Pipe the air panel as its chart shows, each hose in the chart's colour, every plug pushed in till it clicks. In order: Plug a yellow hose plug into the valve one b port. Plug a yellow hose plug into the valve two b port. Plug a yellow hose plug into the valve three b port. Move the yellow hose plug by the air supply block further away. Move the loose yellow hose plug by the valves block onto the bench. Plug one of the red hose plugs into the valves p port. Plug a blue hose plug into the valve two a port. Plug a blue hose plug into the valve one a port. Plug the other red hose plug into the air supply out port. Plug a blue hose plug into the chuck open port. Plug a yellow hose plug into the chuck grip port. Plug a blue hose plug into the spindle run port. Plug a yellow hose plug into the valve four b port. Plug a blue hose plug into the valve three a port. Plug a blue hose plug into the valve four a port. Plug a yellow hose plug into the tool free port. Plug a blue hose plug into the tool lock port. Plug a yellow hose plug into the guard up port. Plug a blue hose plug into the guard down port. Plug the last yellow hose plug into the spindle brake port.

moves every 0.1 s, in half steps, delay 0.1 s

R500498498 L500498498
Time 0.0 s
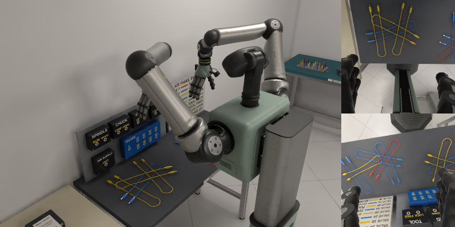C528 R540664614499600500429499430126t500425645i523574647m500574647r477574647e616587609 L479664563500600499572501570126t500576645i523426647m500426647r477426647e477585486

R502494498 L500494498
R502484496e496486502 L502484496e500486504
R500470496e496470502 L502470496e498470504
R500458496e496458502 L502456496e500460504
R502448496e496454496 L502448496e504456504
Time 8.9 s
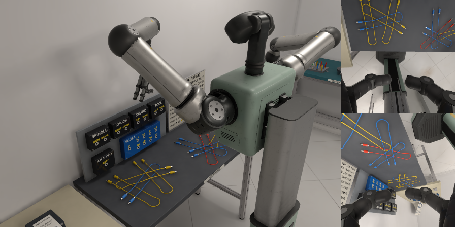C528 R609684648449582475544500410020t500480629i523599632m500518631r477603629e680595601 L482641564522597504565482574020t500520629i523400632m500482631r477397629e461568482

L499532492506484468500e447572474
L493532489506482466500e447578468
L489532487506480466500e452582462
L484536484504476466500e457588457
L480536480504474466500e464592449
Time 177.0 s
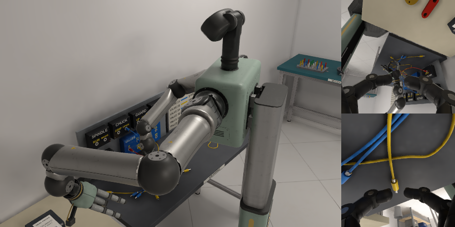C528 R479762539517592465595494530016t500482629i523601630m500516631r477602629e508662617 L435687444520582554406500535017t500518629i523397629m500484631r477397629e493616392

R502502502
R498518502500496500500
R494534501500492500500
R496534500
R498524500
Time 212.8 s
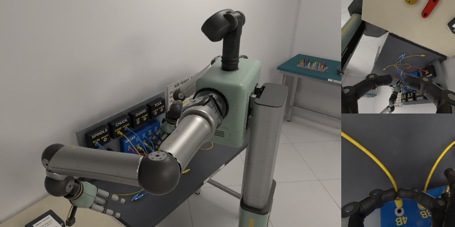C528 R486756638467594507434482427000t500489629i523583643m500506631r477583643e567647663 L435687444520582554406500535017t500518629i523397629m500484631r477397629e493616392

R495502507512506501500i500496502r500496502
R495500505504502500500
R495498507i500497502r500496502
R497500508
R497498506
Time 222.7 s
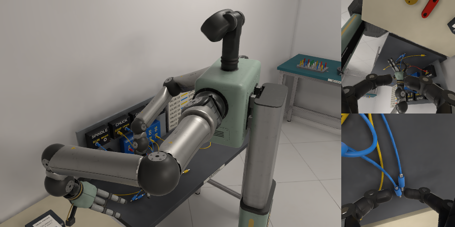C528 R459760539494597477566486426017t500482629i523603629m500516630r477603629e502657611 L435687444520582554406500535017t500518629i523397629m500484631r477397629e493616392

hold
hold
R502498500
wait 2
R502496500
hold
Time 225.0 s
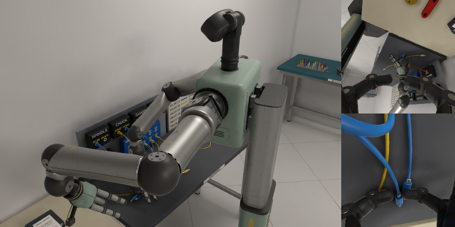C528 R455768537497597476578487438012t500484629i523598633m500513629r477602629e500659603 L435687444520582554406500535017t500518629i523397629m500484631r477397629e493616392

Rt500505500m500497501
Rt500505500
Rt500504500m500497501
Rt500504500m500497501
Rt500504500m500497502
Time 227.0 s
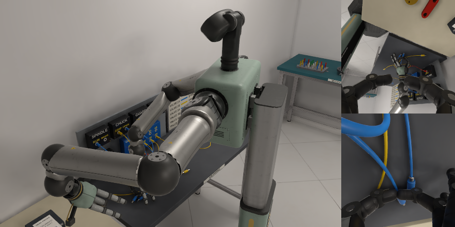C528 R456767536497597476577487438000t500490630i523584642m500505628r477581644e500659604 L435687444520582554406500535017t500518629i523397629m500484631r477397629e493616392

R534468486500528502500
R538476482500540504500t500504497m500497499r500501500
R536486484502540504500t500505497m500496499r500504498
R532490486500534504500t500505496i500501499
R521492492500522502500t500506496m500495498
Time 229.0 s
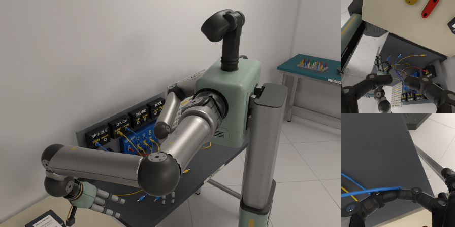C528 R488755528483597481540489409000t500491630i523578645m500505629r477578645e508666614 L435687444520582554406500535017t500518629i523397629m500484631r477397629e493616392

R574490555500530496500t500509494m500490494e528504537
R567490562500532496500t500510493m500489493e533504544
R565490566502532496500m500488493e533502546
R560490569502532496500t500511493e537498549
R556490573500534498500e544496553
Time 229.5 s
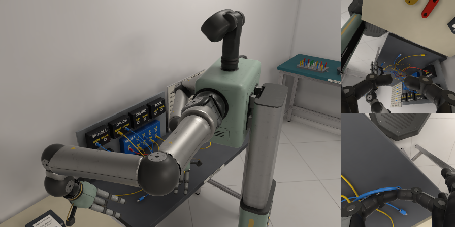C528 R507752543481597487513489401000t500491630i523578645m500505629r477578645e517668626 L435687444520582554406500535017t500518629i523397629m500484631r477397629e493616392

R551490576500534498500m500487492e550492558
R547490578500534500500t500511492e557486561
R541488581500536500500
R537488583500536502500
R532486584500534502500
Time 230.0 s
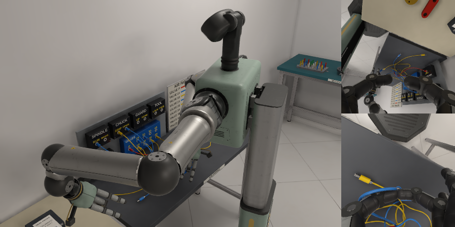C528 R519749564479598493480489403000t500492630i523578645m500505629r477578645e533665643 L435687444520582554406500535017t500518629i523397629m500484631r477397629e493616392

R532486584500534502500
R532486586502536502500
R530488586502536504500e613450549
R529488580502532504500
R526488571500530502500
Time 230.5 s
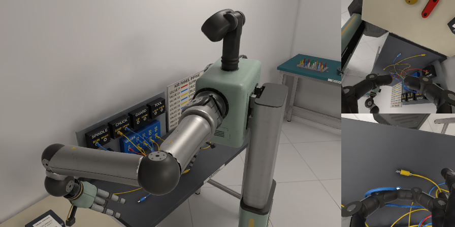C528 R528745589476597502447489416000t500492630i523578645m500505629r477578645e567652661 L435687444520582554406500535017t500518629i523397629m500484631r477397629e493616392

R522490557500524502500
R515492540502516502500
R509496523500508502500
R503498510500504502500
hold
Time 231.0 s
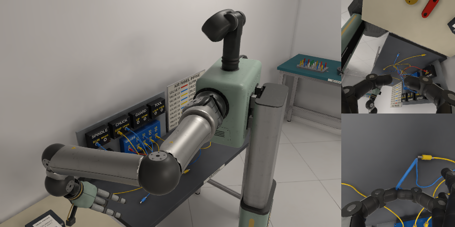C528 R532744601475597506434488426000t500492630i523578645m500505629r477578645e582645663 L435687444520582554406500535017t500518629i523397629m500484631r477397629e493616392

hold
hold
hold
R504500500
hold
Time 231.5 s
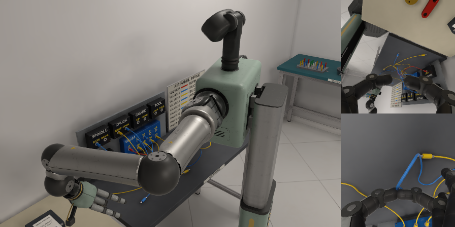C528 R532743601475597507434488426000t500492630i523578645m500505629r477578645e582645663 L435687444520582554406500535017t500518629i523397629m500484631r477397629e493616392

hold
hold
hold
R499512510504504500500
R492526519506506503500
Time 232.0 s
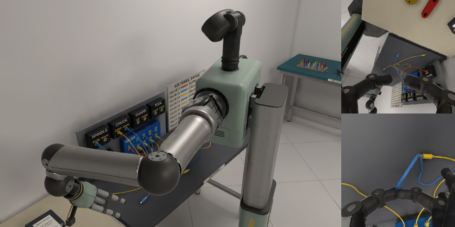C528 R532744601475597507434488426000t500492630i523578645m500505629r477578645e582645663 L435687444520582554406500535017t500518629i523397629m500484631r477397629e493616392

R485538528509510505500
R482546536513512508500
R477550538513512508500
R477550538511512505500e477522493
R476550535509510505500
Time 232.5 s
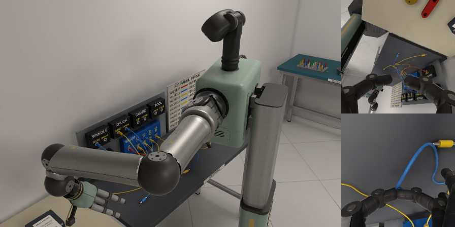C528 R528754609472594518428492431000t500492630i523578645m500505629r477578645e581650662 L435687444520582554406500535017t500518629i523397629m500484631r477397629e493616392

R474548533507508505500
R478544532506504503500
R483538526504502502500
R488528519
R492518513500500500500t500509493m500489494
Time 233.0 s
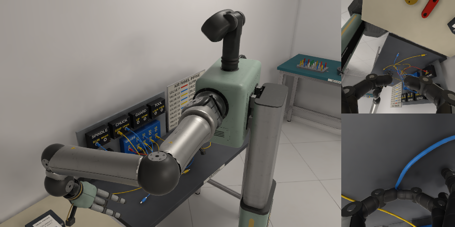C528 R521767618471592526424494436000t500492630i523580644m500505629r477578645e575655660 L435687444520582554406500535017t500518629i523397629m500484631r477397629e493616392

R497514512t500507495i500497502m500493497r500502499
Rt500505497i500500501m500496499r500506497
Ri500503499r500510495
Rt500506496i500503499m500495498r500509495
Rt500506495m500494497
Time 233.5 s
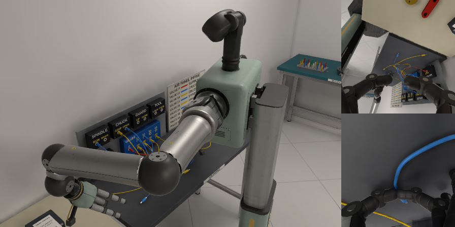C528 R520769619469592524424492435000t500491631i523588640m500505629r477583642e576655660 L435687444520582554406500535017t500518629i523397629m500484631r477397629e493617392

R502498500500500500500t500507495i500499501m500493497
Ri500499500m500492496r500501500
Rt500508494r500499501
R504500498i500498501m500491495r500497502
Rt500509493i500495503m500490494
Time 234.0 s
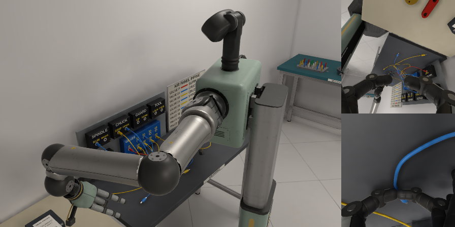C528 R519769619469592524424491435000t500491631i523590638m500504629r477589639e576655660 L435687444520582554406500534017t500518629i523397629m500484631r477397629e493616392

Rt500508494i500496503m500491495
Rt500504495i500501499m500497497r500504498
Rt500496498i500509493m500505500r500511493
Rt500492498i500510493m500510501r500514490
Rt500492500i500510493m500510502r500511491
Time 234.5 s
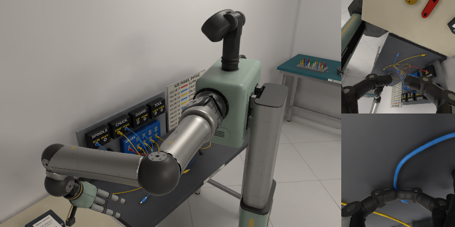C528 R520769619469592524424492435000t500491629i523592637m500505629r477592638e576655660 L435687444520582554406500535017t500518629i523397629m500484631r477397629e493616392

Ri500506495
hold
Rt500499500i500502498
Ri500503497
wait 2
R502502500504488498500t500498500m500502500
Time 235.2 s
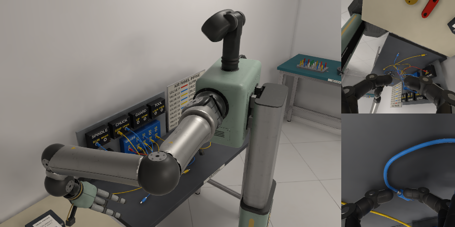C528 R520769619470592524424492435014t500483629i523600631m500515631r477602629e576655660 L435687444520582554406500535017t500518629i523397629m500484631r477397629e493616392

R502504502504474498500
R504502502502462498500m500501500
R504500502502454500500
R502498502502450500500
R502498502502452500500e530486503
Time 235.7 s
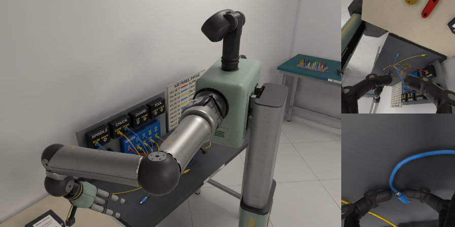C528 R520769619465592518444495417017t500482629i523600631m500517631r477602629e577652661 L435687444520582554406500535017t500518629i523397629m500484631r477397629e493616392

R502498502500452502500
R504500502500454502500
R502504502502472502500
R502510500500488500500
R502510500i500502498
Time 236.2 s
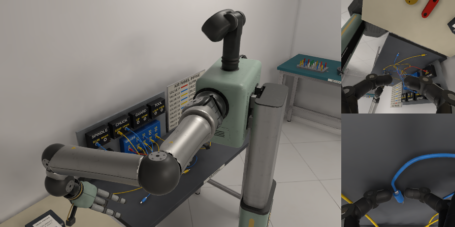C528 R519770620460592504481496402017t500482629i523601630m500517631r477602629e583649662 L435687444520582554406500535017t500518629i523397629m500484631r477397629e493616392

R504506500i500502498
Ri500502498
hold
Ri500502498
R508504499502494500500t500499502i500504496
R510504499500486500500
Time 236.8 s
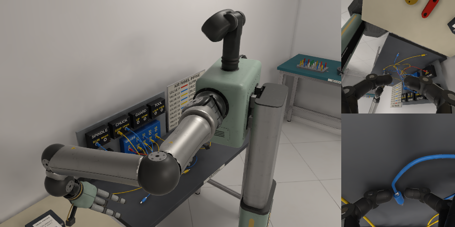C528 R519770620460592503482495402017t500482628i523603629m500517631r477602629e583649662 L435687444520582554406500535017t500518629i523397629m500484631r477397629e493616392

R512504501500484500500i500502498
R512504503500486500500i500501499e512502497
R510504503500492498500i500500499
Rt500498502
Ri500499501
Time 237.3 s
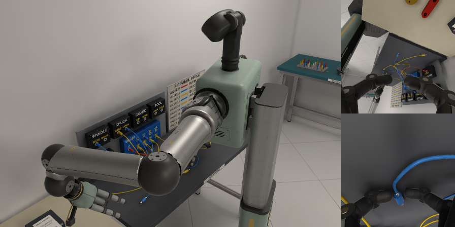C528 R521770620461592498493495400016t500483628i523603629m500517631r477602629e585648662 L435687444520582554406500535017t500518629i523397629m500484631r477397629e493616392

R504504500500500500500t500498502i500499501
hold
Rt500500501i500501499m500498500
Rt500504501m500495500
Ri500501499m500495500
Rt500504500m500495500
Rt500503500m500495500
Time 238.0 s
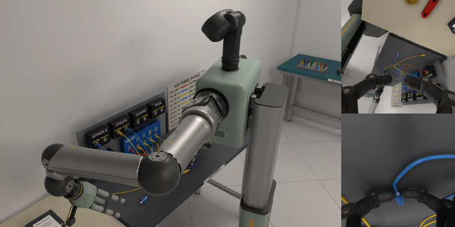C528 R521770620461592498493495400009t500486629i523602630m500512631r477602629e585648662 L435687444520582554406500535017t500518629i523397629m500484631r477397629e493616392

R504504500t500503500m500495500
Rt500500499m500497498
Rt500504498i500498502m500491495r500496503
Rt500508496i500495504m500485491r500494505
Rt500509495i500492507m500484490r500494505
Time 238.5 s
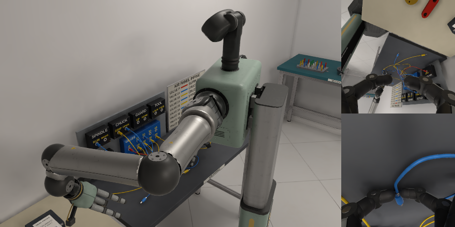C528 R521770620461592498493495400006t500486628i523602630m500510631r477599631e585648662 L435687444520582554406500535017t500518629i523397629m500484631r477397629e493616392

Ri500493506r500494505
Rr500494505
Ri500492506r500493504
Ri500491507r500493504
Ri500492506m500484489r500493504
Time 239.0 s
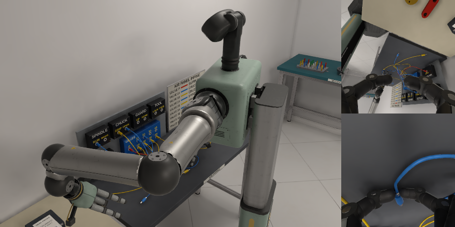C528 R521770619461592497494494400006t500486628i523600632m500510631r477589639e585648662 L435687444520582554406500535017t500518629i523397629m500484631r477397629e493616392

Ri500494505r500493504
R504492502
R504478502r500494503
R502454502i500492506r500494503
R502430500t500507497i500493505m500488493
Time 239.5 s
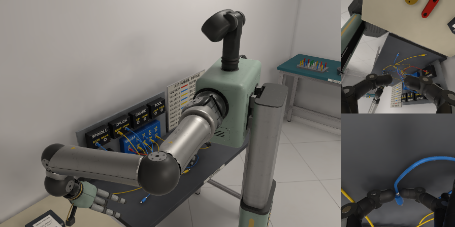C528 R521767620461592498493495400004t500487628i523595636m500509630r477581643e587646662 L435687444520582554406500535017t500518629i523397629m500484631r477397629e493616392

R500408500t500504499m500494498r500497502
R498396500500502500500i500496503m500494497
R486390500498508500500t500506497m500491495
R472394499496516498500t500507496i500499500m500489494
R456404501495526495500t500508496m500488493
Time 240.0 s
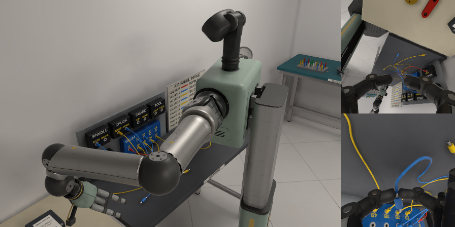C528 R519741620461592499489494401002t500488629i523588641m500507630r477577646e599634662 L435687444520582554406500535017t500518629i523397629m500484631r477397629e493616392

R439410503493536495500t500509495i500501499m500487492
R425424501491542493500m500485491e393488522
R415432502491548493500t500509495
R407440503491554495500m500486491
R409460502488554497500t500510495m500485491
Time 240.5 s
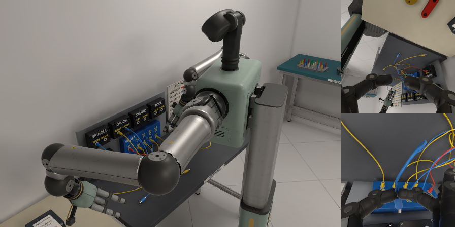C528 R500719620465594505454488412001t500488629i523584643m500507630r477577646e580630666 L435687444520582554406500535017t500518629i523397629m500484631r477397629e493616392

R434516500492538499500
R462574502496520500500e445530490
R477602511498510500500
R475598523
R472582531
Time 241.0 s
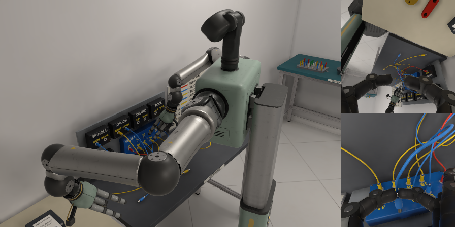C528 R485732622469595508433484428000t500489629i523584643m500507631r477577646e559634664 L435687444520582554406500535017t500518629i523397629m500484631r477397629e493616392

R468562533
R473540527
R484524518
R495510509t500508495m500486491
Rt500505497m500490494
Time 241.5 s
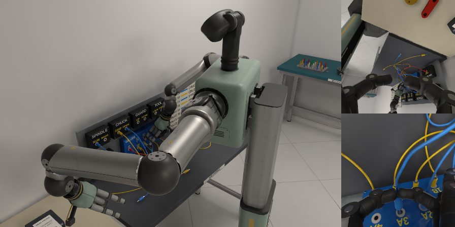C528 R478745629468595508433484427000t500489629i523584643m500507631r477577646e556641662 L435687444520582554406500535017t500518629i523397629m500484631r477397629e493616392

Rm500492495
hold
R502502500500500498500
R496508504506498487500t500505497
R491512507511498477500
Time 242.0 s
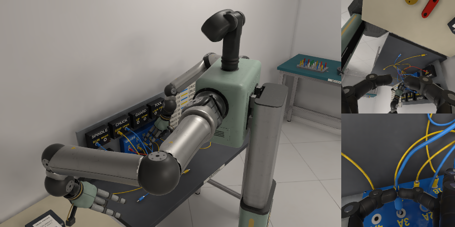C528 R478745629470595509433486427000t500489629i523584643m500507631r477577646e555642662 L435687444520582554406500535017t500518629i523397629m500484631r477397629e493616392

R489508505508498483500m500491495
R493502505
R497498506
R499498508
R497498506
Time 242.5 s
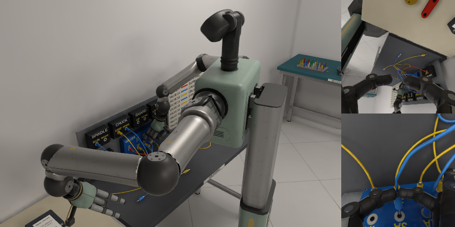C528 R475747630479597513433496426000t500489629i523584643m500507631r477577646e546642659 L435687444520582554406500535017t500518629i523397629m500484631r477397629e493616392

R495498505
R495498505
R495498505
R497498506
R497496506
